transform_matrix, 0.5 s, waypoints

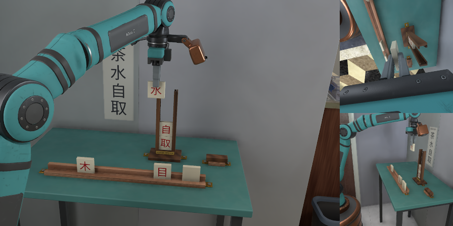R 702 -344 315, 0 1 -100, 100 -6 0, 11. Camera -356 -408 612, 93 1 -36, 3 -100 4
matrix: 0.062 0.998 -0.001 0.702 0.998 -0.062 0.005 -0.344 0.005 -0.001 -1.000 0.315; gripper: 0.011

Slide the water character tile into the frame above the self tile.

matrix: 0.062 0.998 -0.002 0.773 0.998 -0.062 -0.002 -0.380 -0.002 -0.002 -1.000 0.335; gripper: 0.000
